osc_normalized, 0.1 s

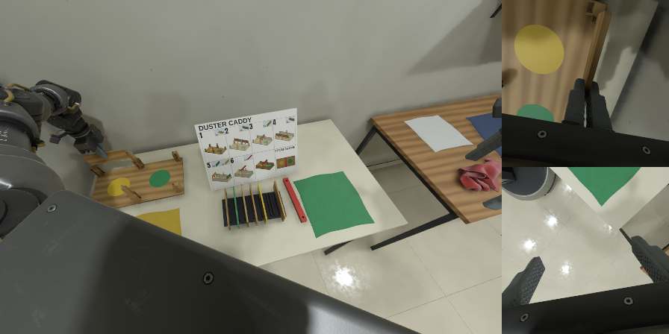R 461 -345 440, 0 0 -100, 100 -1 0, 110. L 373 786 136, 0 0 -100, 83 56 0, 5. Head 20 55. Camera 118 25 754, 54 20 -82, 34 -94 0

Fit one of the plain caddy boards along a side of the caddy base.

[0.000, 0.000, 0.000, 0.000, 0.000, 0.000, -1.00, 0.006, -0.011, -0.027, 0.000, 0.000, 0.000, 1.00, 0.000, 0.000]
